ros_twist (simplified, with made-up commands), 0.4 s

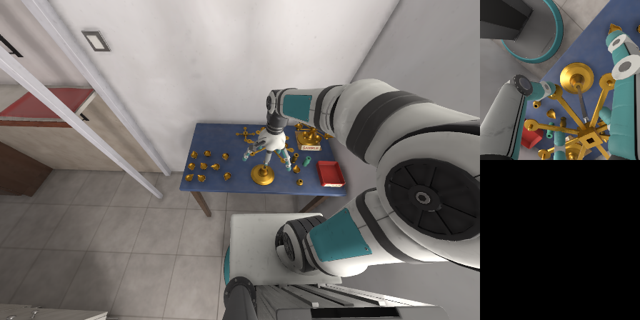R 383 67 295, -12 3 -99, 95 -27 -13, 90, tips 0 -24 146, 90 -29 144, 39 54 147, -40 55 147, -89 -29 145. Base. Camera 12 186 846, 55 -1 -83, -1 -100 0

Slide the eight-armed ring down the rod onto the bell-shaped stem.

twist: {linear: {x: 0.004, y: 0.007, z: -0.036}, angular: {x: -0.03, y: -0.08, z: -0.06}}
gripper: {position: 0.075}
thumb: {thumb_x: 0.000, thumb_y: 0.000, thumb_z: 0.000}
index: {index_x: 0.000, index_y: 0.000, index_z: 0.000}
middle: {middle_x: 0.000, middle_y: 0.000, middle_z: 0.000}
ring: {ring_x: 0.000, ring_y: 0.000, ring_z: 0.000}
little: {little_x: 0.000, little_y: 0.000, little_z: 0.000}
cmd_vel: {linear: {x: 0.000, y: 0.000}, angular: {z: 0.000}}
